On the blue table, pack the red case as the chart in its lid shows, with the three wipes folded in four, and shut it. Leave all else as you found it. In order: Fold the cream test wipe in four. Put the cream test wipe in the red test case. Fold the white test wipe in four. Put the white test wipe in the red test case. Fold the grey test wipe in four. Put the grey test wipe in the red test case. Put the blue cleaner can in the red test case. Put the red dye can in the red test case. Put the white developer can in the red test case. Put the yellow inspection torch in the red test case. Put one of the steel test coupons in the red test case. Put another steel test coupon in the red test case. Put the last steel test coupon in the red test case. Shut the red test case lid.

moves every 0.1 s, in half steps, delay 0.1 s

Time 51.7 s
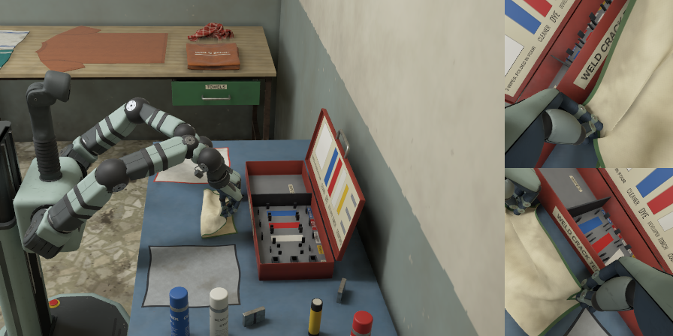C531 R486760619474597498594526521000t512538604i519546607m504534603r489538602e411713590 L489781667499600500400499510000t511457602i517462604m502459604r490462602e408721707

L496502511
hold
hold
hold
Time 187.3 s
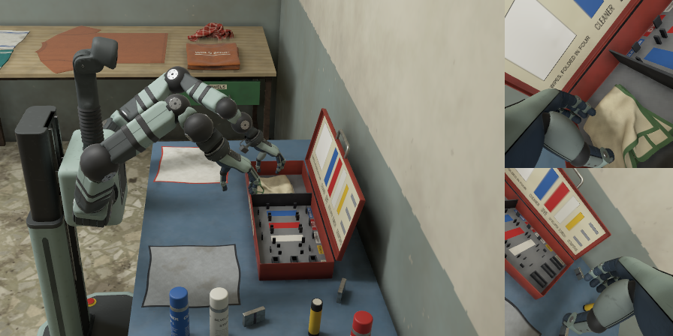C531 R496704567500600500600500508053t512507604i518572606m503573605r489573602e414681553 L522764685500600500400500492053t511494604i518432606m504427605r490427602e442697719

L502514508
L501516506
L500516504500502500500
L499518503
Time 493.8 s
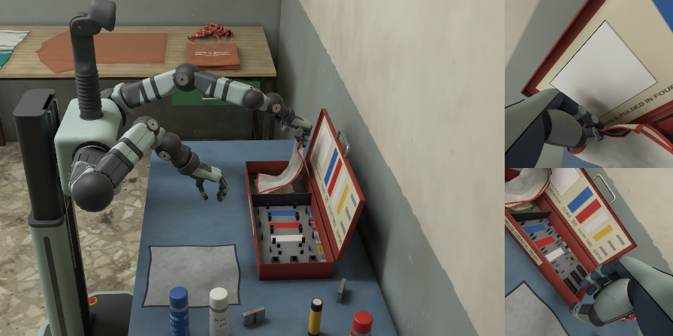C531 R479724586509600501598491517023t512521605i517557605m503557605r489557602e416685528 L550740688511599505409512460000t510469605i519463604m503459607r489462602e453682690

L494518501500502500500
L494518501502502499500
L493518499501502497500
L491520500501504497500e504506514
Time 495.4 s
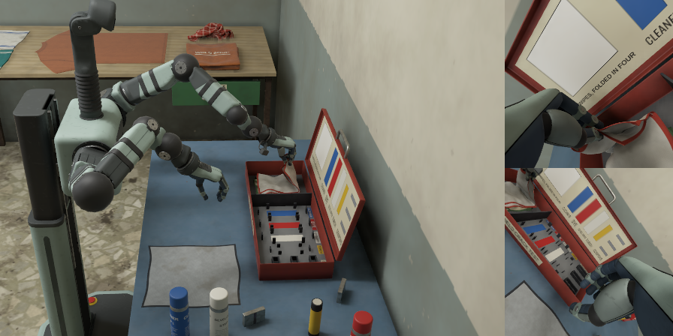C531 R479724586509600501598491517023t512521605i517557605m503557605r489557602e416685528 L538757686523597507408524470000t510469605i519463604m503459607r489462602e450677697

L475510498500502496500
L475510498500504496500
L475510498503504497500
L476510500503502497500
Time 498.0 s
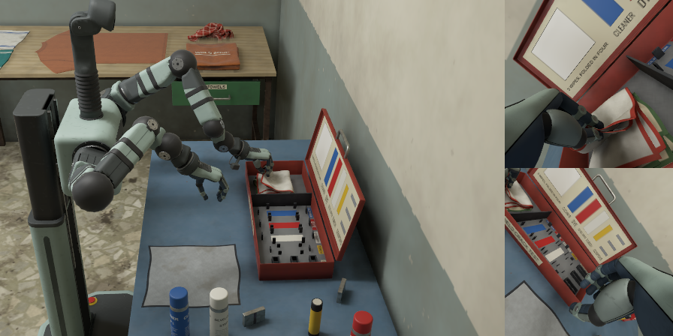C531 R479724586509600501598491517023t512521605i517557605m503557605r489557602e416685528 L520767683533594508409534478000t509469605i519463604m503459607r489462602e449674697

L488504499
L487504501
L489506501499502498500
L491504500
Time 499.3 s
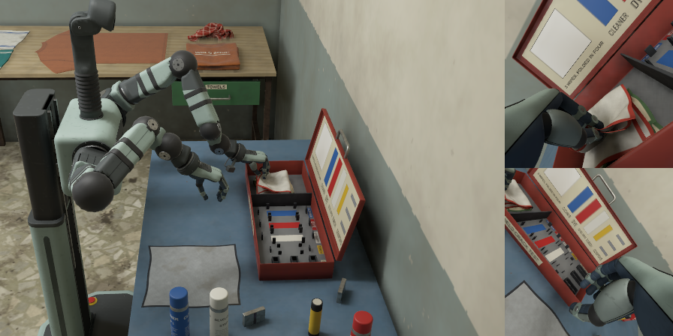C531 R479724586509600501598491517023t512521605i517557605m503557605r489557602e416685528 L517769683534594507408535480000t509469605i518463604m503459607r489462602e449674697

Lt504509500i500483502m500488500r500486500
Lt503511500i500482500m500488499
Lt501507500i499490499r500493500
hold
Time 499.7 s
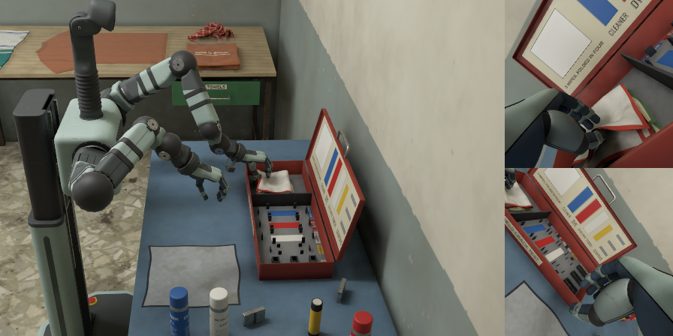C531 R479724586509600501598491517023t512521605i517557605m503557605r489557602e416685528 L517769683534594507408535480016t513476605i518447606m503446606r489447602e449674697

Li500499500
Li500501500
hold
L496498502i500501500
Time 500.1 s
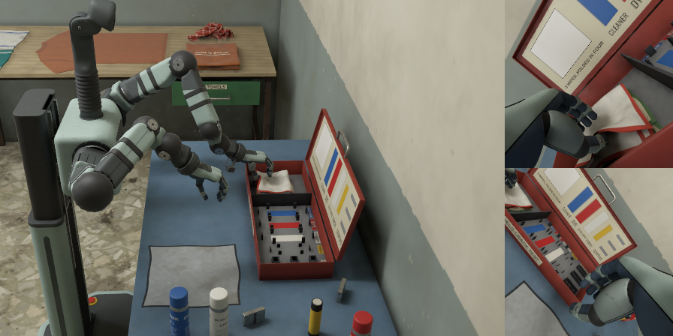C531 R479724586509600501598491517023t512521605i517557605m503557605r489557602e416685528 L517769683534594507408535480023t513479604i517443605m503443605r489443602e449674697

L495498503t500499500
L492498502
L487496501
L485496500
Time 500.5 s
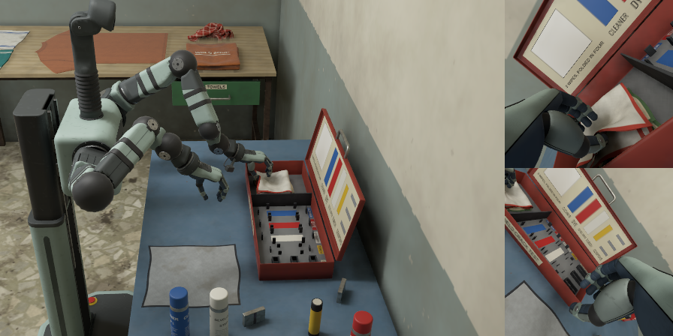C531 R479724586509600501598491517023t512521605i517557605m503557605r489557602e416685528 L516768683534594507408535480022t513478604i517444605m503443605r489443602e449674697

L482496499
L482492499
L480488500
L480484500
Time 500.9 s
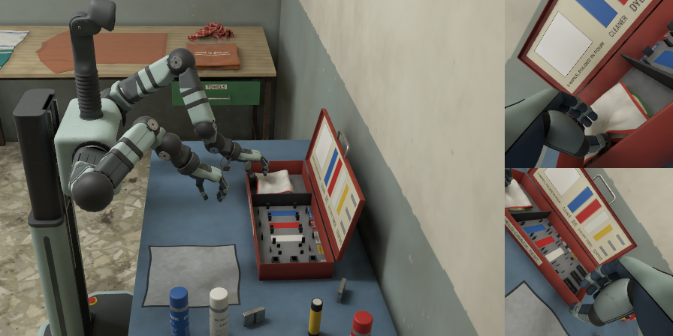C531 R479724586509600501598491517023t512521605i517557605m503557605r489557602e416685528 L513767683534594507408535480022t513478604i517444605m503443605r489443602e448672697

L478482499
L478474499
L476468500
L476462500
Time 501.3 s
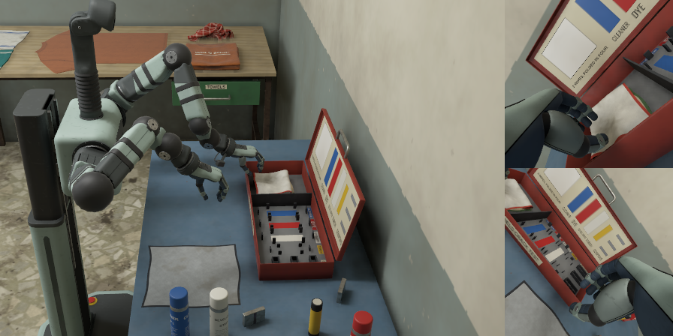C531 R479724586509600501598491517023t512521605i517557605m503557605r489557602e416685528 L509762682534594507408535480022t513478604i517444605m503443605r489443602e445668696

L476458500
L476456500
L478454499
L483464501
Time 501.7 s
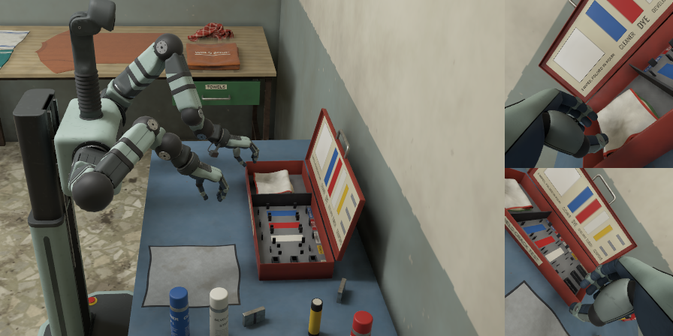C531 R479724586509600501598491517023t512521605i517557605m503557605r489557602e416685528 L504753682534594507408535480022t513478604i517444605m503443605r489443602e438661698

L492482502
hold
hold
hold
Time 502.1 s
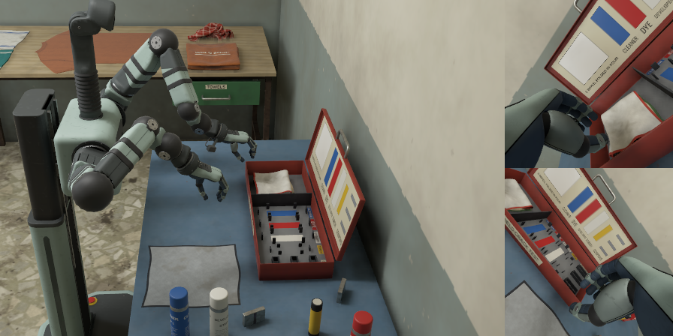C531 R479724586509600501598491517023t512521605i517557605m503557605r489557602e416685528 L502750682534594507408535479022t513478604i517444605m503443605r489443602e434658699

hold
hold
B497495500
B493487500
B488478500
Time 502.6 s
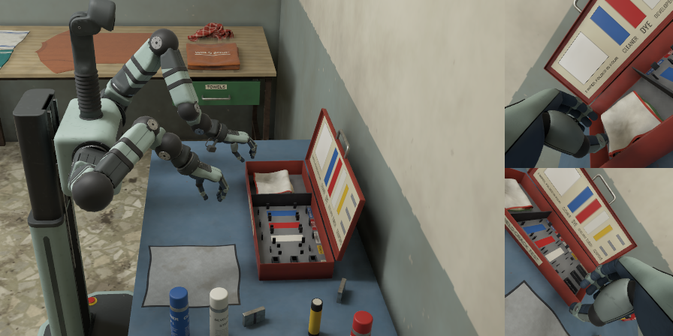C531 R479724586509600501598491517023t512521605i517557605m503557605r489557602e415685527 L502750682534594507408534479022t513478604i517444605m503443605r489443602e434658698

B482470500
B478462500
B475455500
B472450500
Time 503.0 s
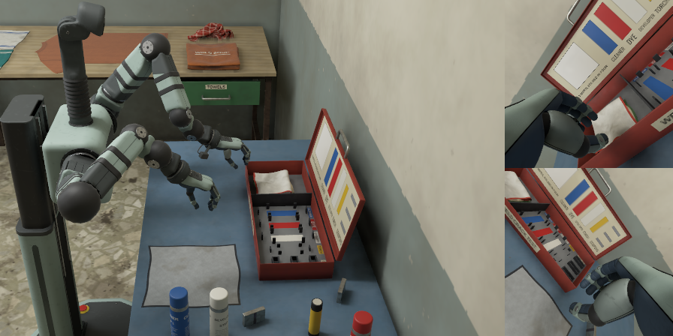C531 R473724573509600501598491517023t512521605i517557605m503557605r489557602e409685514 L496750668534594507408535479022t513478604i517444605m503443605r489443602e428658684

R499500498 B469446500
B468444500
B467443500
B467442500
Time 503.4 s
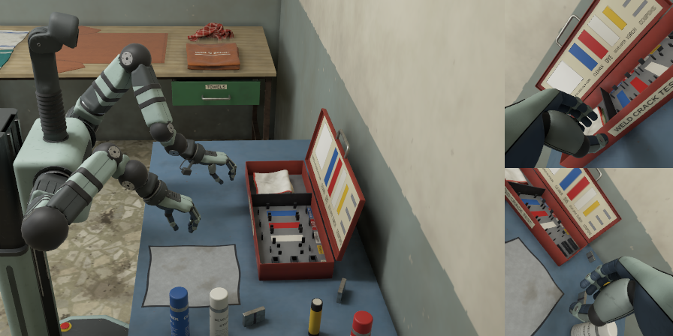C531 R461724548509600501598491517023t512521605i517557605m503557605r489557602e398685490 L484750643534594507408535479022t513478604i517444605m503443605r489443602e417658660

B468444500
B471448500
B473453500
B476458500
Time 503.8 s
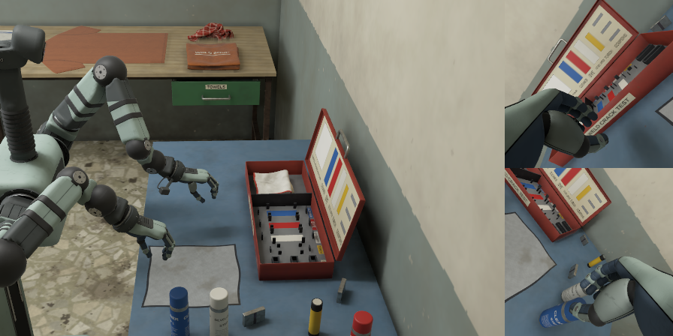C531 R449724521509600501598491517023t512521605i517557605m503557605r489557602e386685464 L472750617534594507408535480022t513478604i517444605m503443605r489443602e405658634

B480466500
B485474500
B490482500
B495490500
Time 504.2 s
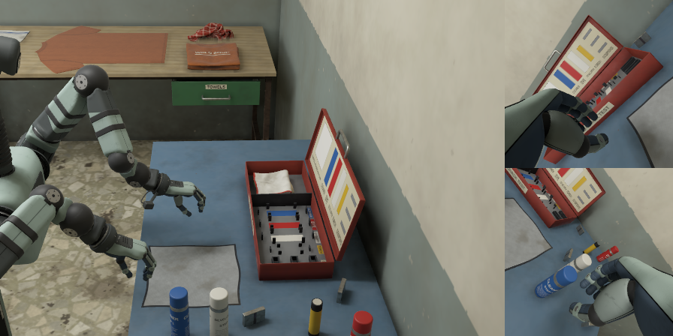C531 R441724505509600501598491517023t512521605i517557605m503557605r489557602e378685448 L464750601534594507409535480022t513478604i517444605m503443605r489443602e397658618

hold
hold
hold
hold
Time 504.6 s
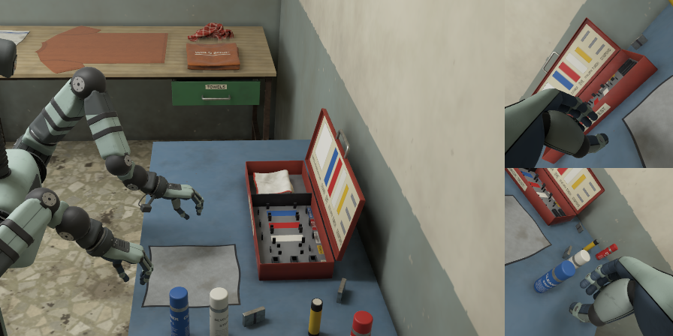C531 R441724503509600501598491517023t512521605i517557605m503557605r489557602e377684445 L464750599534594507408534479022t513478604i517444605m503443605r489443602e396658616

hold
hold
hold
hold
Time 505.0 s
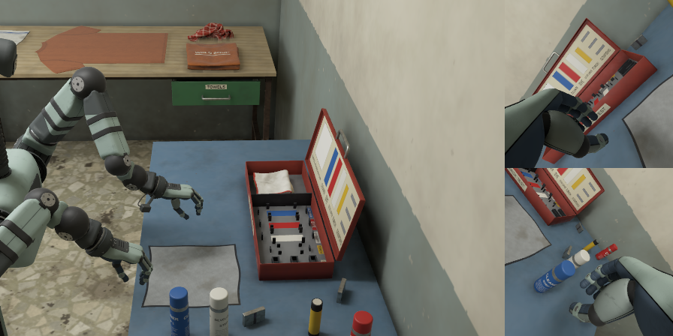C531 R440724503509600501598491517023t512521605i517557605m503557605r489557602e377685445 L463750598534594507408535480022t513478604i517444605m503443605r489443602e396658615

R497508512t500498500i500502500m500502500r500502500 L492504502499502503500t500503500i500497500m500498500r500497500
R497518521t500495500i500506500m500506500r500506500 L483506501500504504500t500506500i500494500m500495500r500494500
R497524528499498503500t500492500i500508500m500508500r500508500 L480508500501506506500t500508500i500492500m500492500r500492500
R496528530 L478510501499506507500
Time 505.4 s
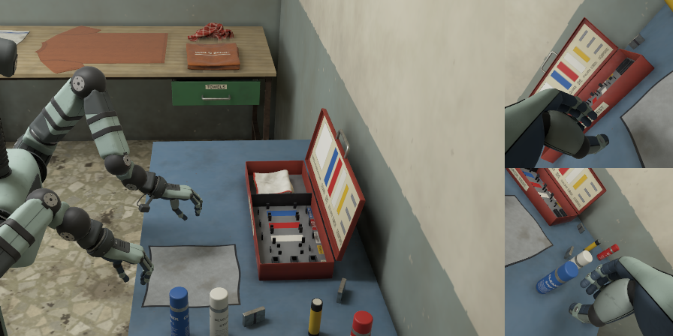C531 R441727505509600501598491517026t512520605i517559605m503559605r489559602e378684446 L462751599532594507408533481026t513480604i517441605m503441605r489441602e395658616

R495530533501498502500 L478512501499506507500
R496532535501498502500 L477512502499508507500
R497534537 L474514501500508509500
R496536539499498503500 L472514502500508509500
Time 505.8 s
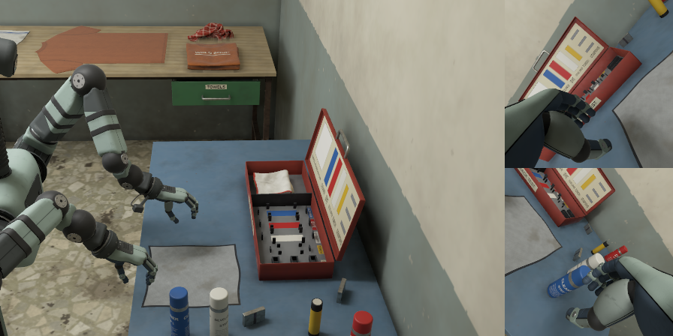C531 R440734512507600501598493519039t512514605i518565605m503565605r489565602e383681449 L457754598527596504405528486038t513486604i517435605m503435605r489435602e395657619

R496538539 L472514502500508509500
R497538541499498503500 L472516502501510511500
R498538543501496502500 L471516500499510512500
R498540543501496502500 L471516500498508510500
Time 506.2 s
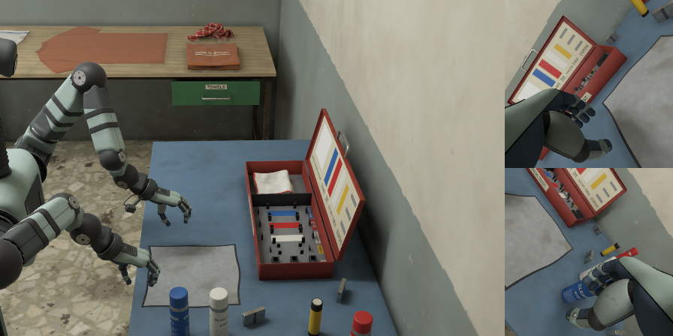C531 R440742520505600500598495520039t512514605i518565605m503565605r489565602e391676457 L452757598520598503402520492038t513486604i517435605m503435605r489435602e394657623

R497540541 L471516500498508510500
R496538539499498503500 L471516500501508511500
R496538539499498503500 L471516500501510511500
R496538539501498502500e546508547 L473514499500510509500
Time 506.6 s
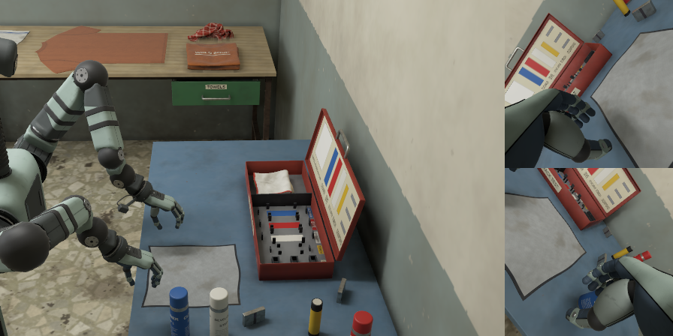C531 R440751529503600500597497522039t512514605i518565605m503565605r489565602e401674466 L445761598512599502401512498038t513486604i517435605m503435605r489435602e394658627

R497536537501498502500e543512544 L474514501500508509500
R498532534499498503500e538510544 L476514500500506509500
R497530532 L476512500499506507500
R496528529500498500500 L478510499499506507500
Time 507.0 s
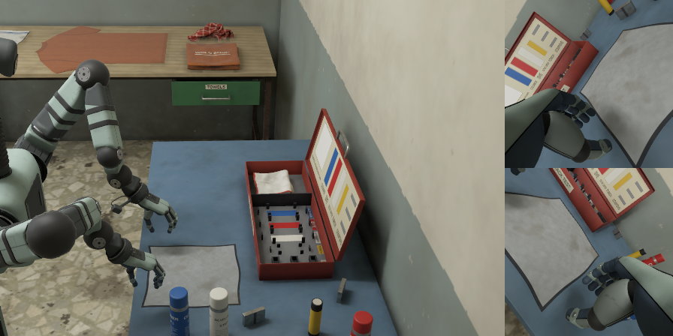C531 R440759538501600500597499524039t512514605i518565605m503565605r489565602e410675477 L440764598505600501400505505038t513486604i517435605m503435605r489435602e394659630

R497526526500498500500 L480510500499506507500
R498520523501498502500 L485508500500506504500
R498512514 L491504500499502503500
hold
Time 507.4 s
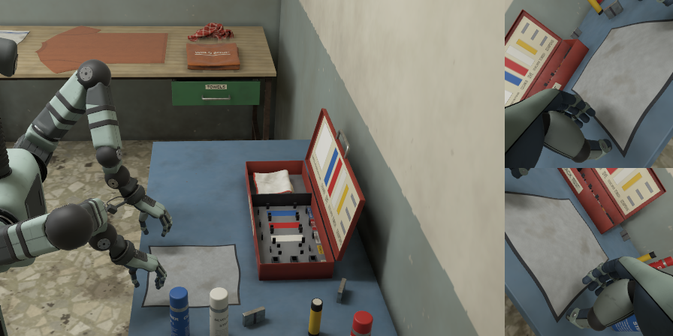C531 R440765543500600500597500525039t512514605i518565605m503565605r489565602e415677485 L436767598501600500400501509038t513486604i517435605m503435605r489435602e395660633

hold
hold
hold
hold
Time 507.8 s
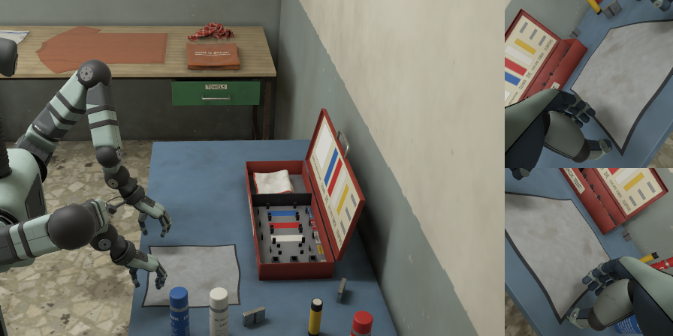C531 R439766544500600500597500525039t512514605i518565605m503565605r489565602e416678485 L435767598500600500400500509038t513486604i517435605m503435605r489435602e395660634

R499498498
L500500500
hold
hold
L497498499
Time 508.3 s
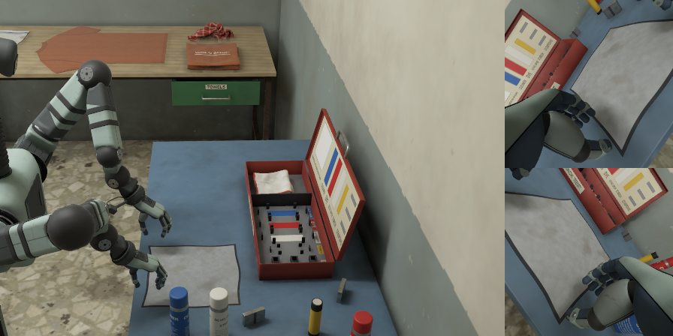C531 R440766544500600500597500525039t512514605i518565605m503565605r489565602e416678485 L436767598500600500400500509038t513486604i517435605m503435605r489435602e395660634

hold
R497504499 L497504499
R497512499 L497514499
R500522500499500498500 L499522498
R501528502 L500526496
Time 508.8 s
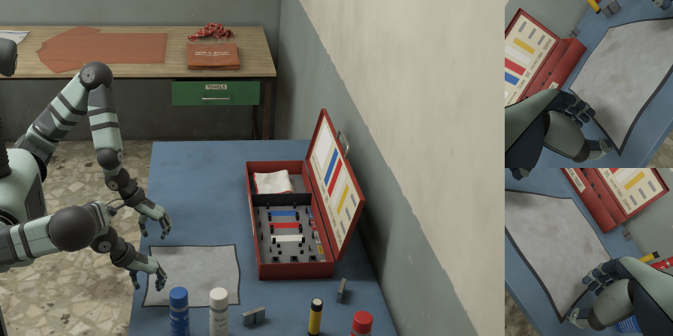C531 R440768543500600500597500525039t512514605i518565605m503565605r489565602e416679485 L435769597500600500400500509038t513486604i517435605m503435605r489435602e396661633

R500530500 L500530496502502499500
R500530500 L498530496
R498528501501500497500 L497528497
R498524501 L497524497
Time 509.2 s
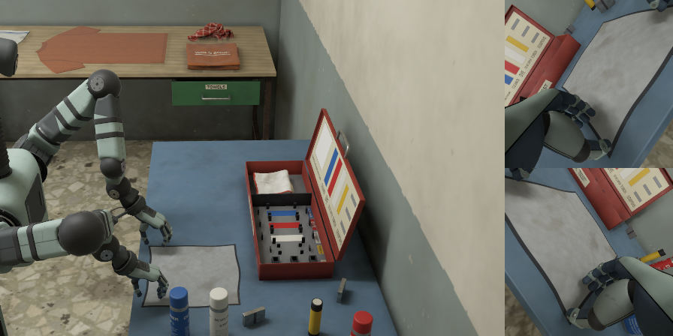C531 R440775544501600500597499525039t512514605i518565605m503565605r489565602e420683487 L436776597500600500400500510038t513486604i517435605m503435605r489435602e402665630

R498516501 L497516499
hold
L497502499
L497500499
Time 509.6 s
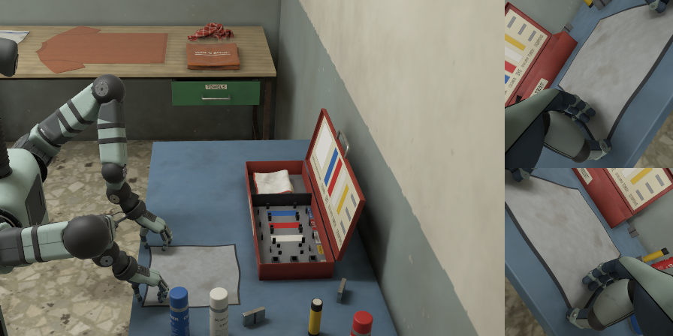C531 R440778544502600500597498525039t512514605i518565605m503565605r489565602e421686488 L436779596500600500400500510038t513486604i517435605m503435605r489435602e404668629

hold
R500500500
R500502500 L498500501
R497502499
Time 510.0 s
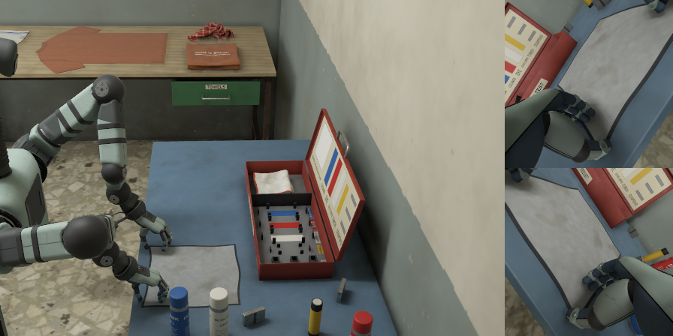C531 R440778544502600500597498525039t512514605i518565605m503565605r489565602e421686488 L436779596500600500400500510038t513486604i517435605m503435605r489435602e405668628

R496502500
R496502502 L498500501
R498502501 L498502501
R498502501
